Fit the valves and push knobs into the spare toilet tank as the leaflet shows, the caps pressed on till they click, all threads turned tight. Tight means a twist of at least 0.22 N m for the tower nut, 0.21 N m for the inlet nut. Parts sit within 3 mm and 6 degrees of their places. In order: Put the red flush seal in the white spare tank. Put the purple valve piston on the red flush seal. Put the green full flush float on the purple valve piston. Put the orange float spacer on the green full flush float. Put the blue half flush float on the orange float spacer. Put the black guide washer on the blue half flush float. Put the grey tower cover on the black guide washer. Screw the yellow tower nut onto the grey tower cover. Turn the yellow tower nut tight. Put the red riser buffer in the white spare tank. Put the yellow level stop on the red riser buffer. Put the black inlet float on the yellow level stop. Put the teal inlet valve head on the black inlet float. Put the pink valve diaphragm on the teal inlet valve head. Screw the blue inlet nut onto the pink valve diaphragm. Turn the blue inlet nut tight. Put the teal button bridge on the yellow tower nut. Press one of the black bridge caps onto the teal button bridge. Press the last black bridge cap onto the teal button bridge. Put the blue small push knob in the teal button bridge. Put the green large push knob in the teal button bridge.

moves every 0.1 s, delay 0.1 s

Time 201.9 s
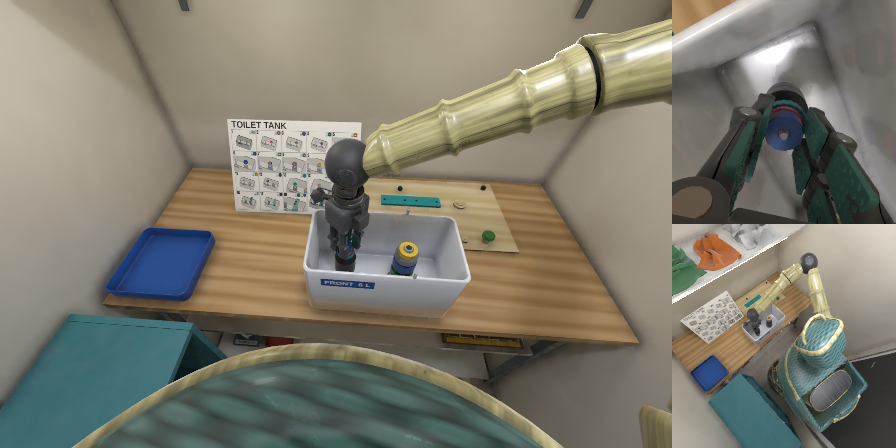C549 R507634352499600500584501555029e610518327

R500500499500553499500
R501500499500553499500
R501499499500552499500
R501499499500552499500
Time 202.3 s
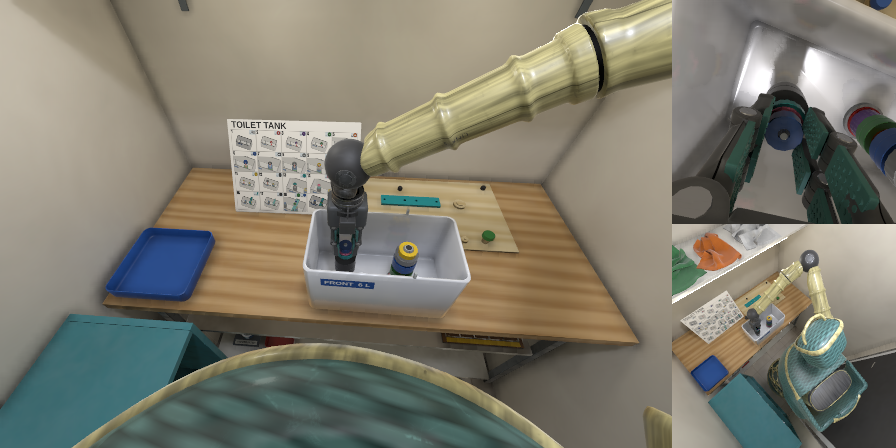C549 R507634352499600500598501480029e603509325

R500499499500552499500
R500499499500552499500
R500499499500552500500e478477491
R500499499500552500500
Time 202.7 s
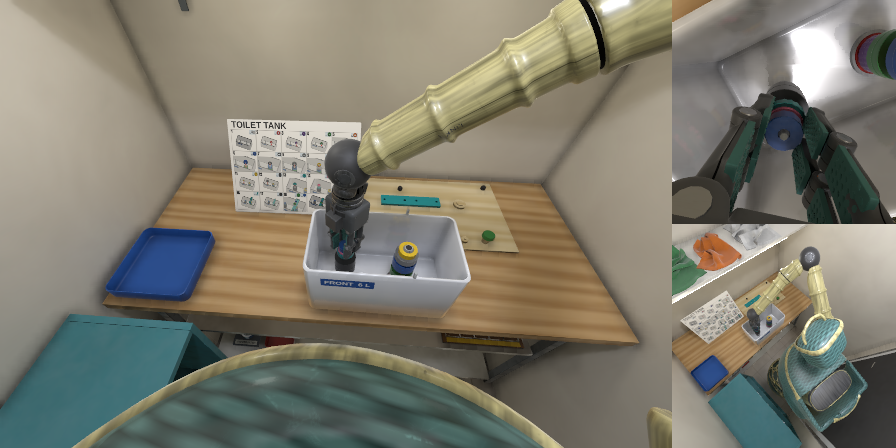C549 R507635352500600500563500423029e597502322

R500499500500545499500
R500499500500525499500
hold
hold
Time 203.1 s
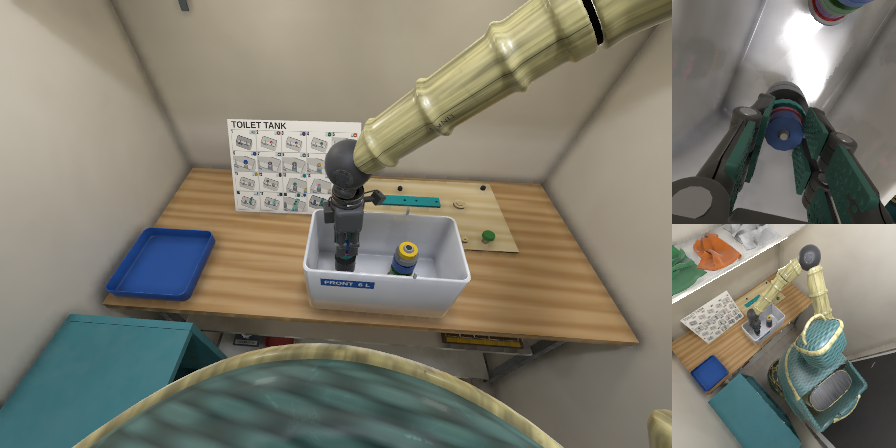C549 R508635352500600500508500400029e588494319

hold
hold
R501498500
hold
hold
R500500500500500500500
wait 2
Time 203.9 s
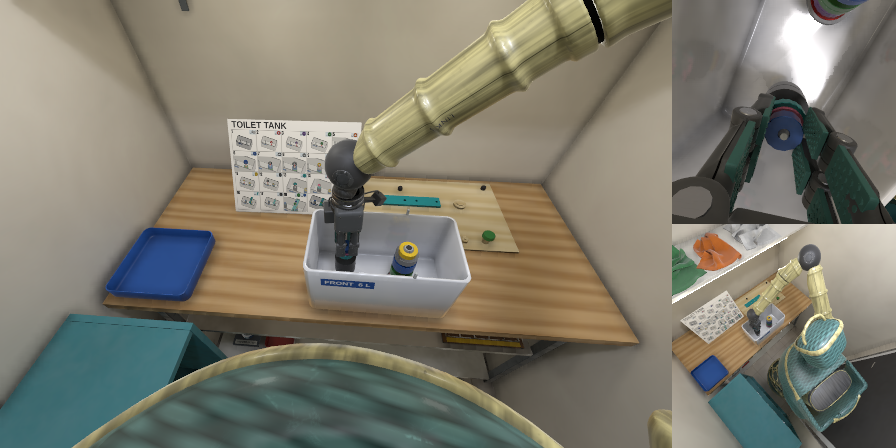C549 R507635352500600500508500400029e588494319

hold
R500500500500500500510
R500500500500500500509
hold
hold
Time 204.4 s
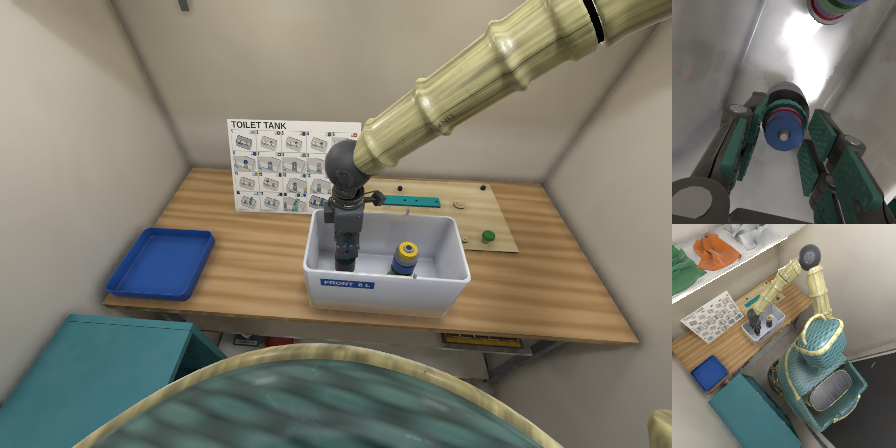C549 R507635352500600500508500400038e588494319

R500499500500495500500
R500499500500476500500
R500499500499457500500
R501500500499449499500
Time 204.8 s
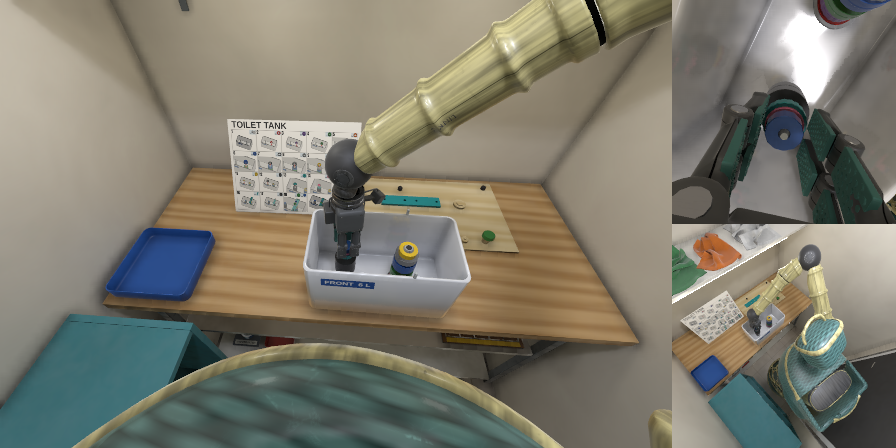C549 R507634352500600501523501403038e591495320

R501500500500448500500
R499500499500448500500
R499500499500448500500
R500501500500448500500
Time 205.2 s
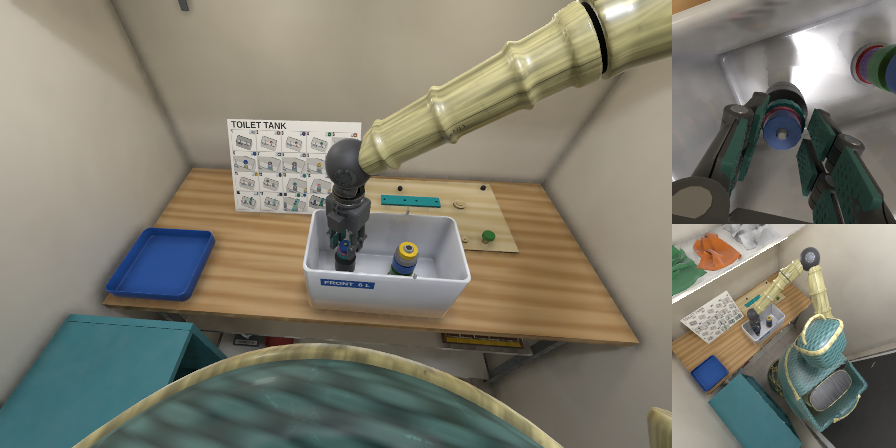C549 R508634352500600500589500454038e603509325

R500501500500448500500
R499500500500448500500
R499500499499448500500
R500500500499448499500
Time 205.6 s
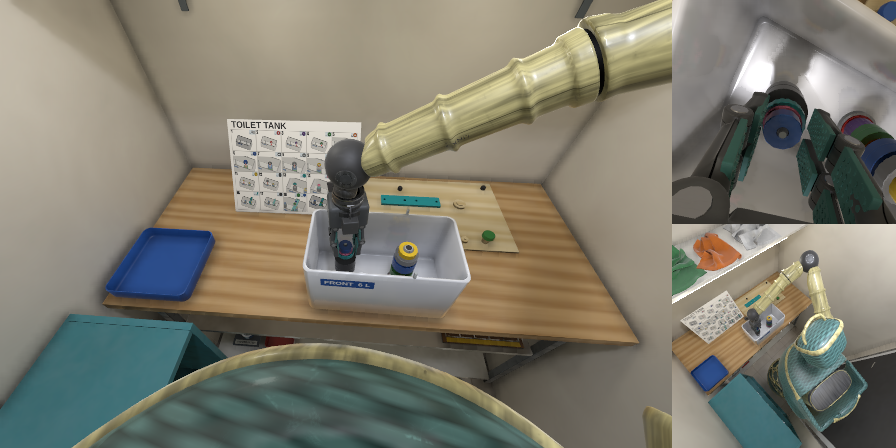C549 R507634352500600500595500530038e609517327

R500500500500448500500
R499500500500448500500
R500500500500448500500
R500500500500448500500
